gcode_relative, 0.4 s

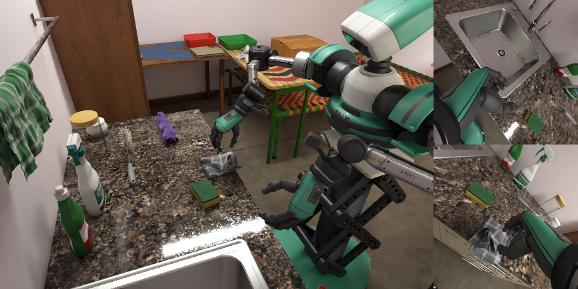R 469 -155 231, 4 -4 -100, 99 12 3, 33, tips 15 23 124, 21 71 125, 4 72 125, -13 73 121, -28 75 109. L 518 240 342, 48 -66 -57, -42 -75 51, 40, tips 15 -19 125, 21 -74 125, 4 -75 125, -13 -75 121, -27 -77 109. Base. Camera 772 635 826, -26 -78 -57, -95 33 -1

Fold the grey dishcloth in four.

T1 G91 G1 X-11.5 Y-12.1 Z-22.9 A2.3 B-0.1 C3.0 S35.5
T2 G91 G1 X0.0 Y0.0 Z0.0 A0.0 B0.0 C0.0 S40.4
